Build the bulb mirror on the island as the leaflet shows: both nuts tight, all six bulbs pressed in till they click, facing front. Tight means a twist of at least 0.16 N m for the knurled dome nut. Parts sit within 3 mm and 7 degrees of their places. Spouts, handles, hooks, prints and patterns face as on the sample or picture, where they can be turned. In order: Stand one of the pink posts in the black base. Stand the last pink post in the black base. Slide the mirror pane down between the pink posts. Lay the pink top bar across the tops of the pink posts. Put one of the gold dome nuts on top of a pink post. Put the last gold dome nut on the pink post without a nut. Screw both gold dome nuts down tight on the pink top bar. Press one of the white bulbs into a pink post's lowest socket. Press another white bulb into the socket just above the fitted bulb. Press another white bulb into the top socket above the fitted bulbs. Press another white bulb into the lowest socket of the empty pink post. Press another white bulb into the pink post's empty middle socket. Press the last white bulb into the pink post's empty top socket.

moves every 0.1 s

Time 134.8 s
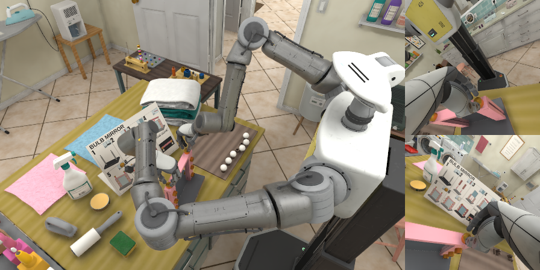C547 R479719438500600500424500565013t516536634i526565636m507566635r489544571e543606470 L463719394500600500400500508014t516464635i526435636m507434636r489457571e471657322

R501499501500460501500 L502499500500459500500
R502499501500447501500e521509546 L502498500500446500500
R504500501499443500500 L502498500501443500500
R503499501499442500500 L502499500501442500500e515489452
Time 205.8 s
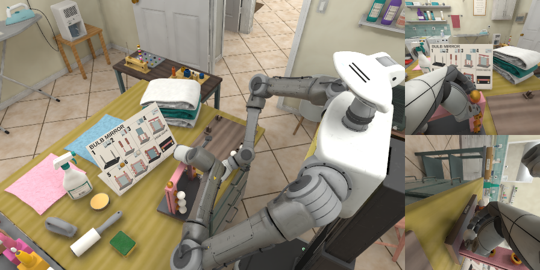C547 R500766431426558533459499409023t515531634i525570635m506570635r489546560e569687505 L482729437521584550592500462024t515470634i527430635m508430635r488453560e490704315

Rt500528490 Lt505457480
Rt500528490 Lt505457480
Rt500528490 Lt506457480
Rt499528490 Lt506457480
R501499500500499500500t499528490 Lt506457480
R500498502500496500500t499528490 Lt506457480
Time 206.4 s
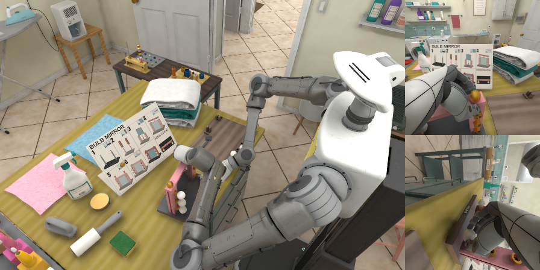C547 R500767431425558532461499408023t515531634i525569635m506570635r489546560e569687505 L482729437521584550592500462024t515470634i527430635m508430635r488453560e490704315

R498498503500494499500t499528490 Lt506457480
R496499504500495499500t499528490 Lt506457480i496522492
R495499504500497499500t499528490 Lt506457480
R494499503t499528490 Lt506457480
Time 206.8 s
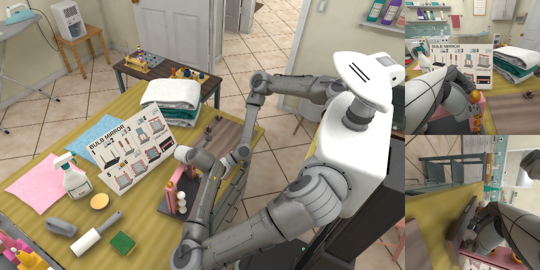C547 R498767432424559527466500406023t515531634i525569635m506570635r489546560e570684507 L482729437521584550592500462024t515470634i527430636m508430635r488453560e490704315

R495498502t499528490 Lt506457480
Rt499528490 Lt506457480
Rt499530489i498485495m500484493 Lt506457480
Rt499530489 Lt506457480
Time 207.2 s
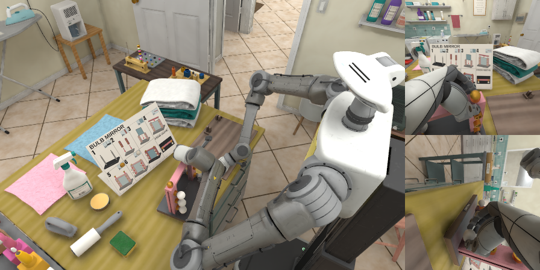C547 R497766433424559527466500406023t515531634i526569635m506570635r489546560e570684507 L482729437521584550593500462024t515470634i527430636m508430635r488453560e490704315

Rt499530489 Lt506457480
R500499500t499530489 L501499499t507457480
R497499501t499530489e497497499 L501502499t507457480
R494499502t499530489 L501505499t507457479i495522491
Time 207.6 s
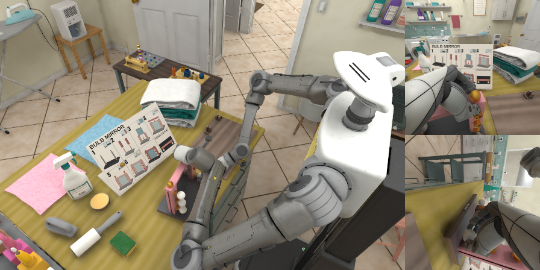C547 R496766433424559527466500406023t515531634i526569635m507570635r489546560e569683507 L482729437521584550593500462024t515470634i527430636m508430635r488453560e490704314

R493500503t499530489 L502508499t507457480
R491499504t499532487i497484494m499484492 L503510498t507457480
R487499506t500536485i497482493m499482491 L504513498t507458480
R484499508t505540482i497480493m499480491 L505515498t505458480
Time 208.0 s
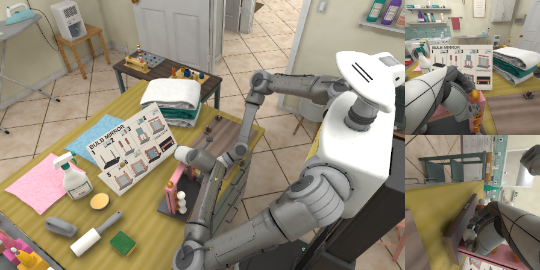C547 R495766433425560526467500406022t515531633i526569635m506570634r489546560e569683507 L482729437519584551592502462024t516468633i526428636m508428636r488453561e491705314

R481499509t505540481 L506515497t505459480
R479499510t505540481 L508515497t505459480
R479499509t505540482 Lt505461481m497525489
R481499509t505539482 Lt505462482
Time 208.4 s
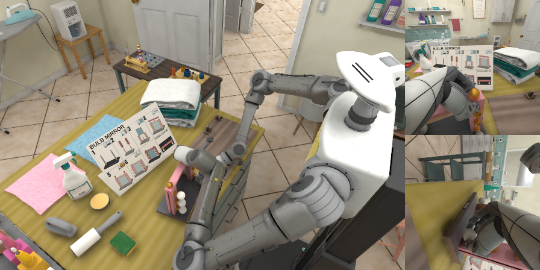C547 R493766434425561526467500405022t516531633i528569635m506570634r489546560e569683507 L481729437518584551592504462024t516464633i526425636m507425636r488452562e491705314

R482499509t505540482 Lt504463482
R485499508t505540482e496498498 L509515499t504463482
R491499505t505539482e497498499 L507515499t504464482
R497499502t505539482e499500499 L505515500t504464482
